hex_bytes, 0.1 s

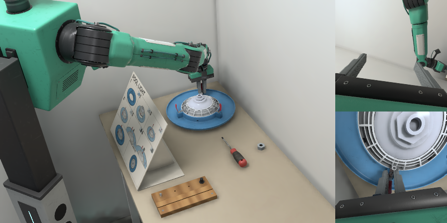R 42 1153 1771, 0 100 0, -95 0 -31, 12. L -298 796 1609, 95 -27 14, 27 96 2, 110. Base. Camera 1202, -6 58 81, 99 10 0

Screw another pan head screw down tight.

80380B8038008009ADEAF800800800800800800000800800800
